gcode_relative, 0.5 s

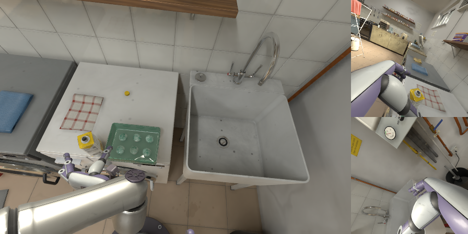R 365 -160 1157, 98 17 -13, 11 -92 -39, 106, tips 16 -12 136, 28 115 137, 6 116 138, -18 116 134. L 434 255 1052, 69 53 -49, 61 -79 -1, 106, tips 17 12 136, 28 -115 137, 5 -116 138, -18 -116 134. Camera 392 -26 1593, 46 12 -88, 37 -93 6

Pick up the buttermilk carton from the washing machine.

T2 G91 G1 X2.0 Y2.5 Z-38.5 A-0.5 B0.3 C1.5 S105.6
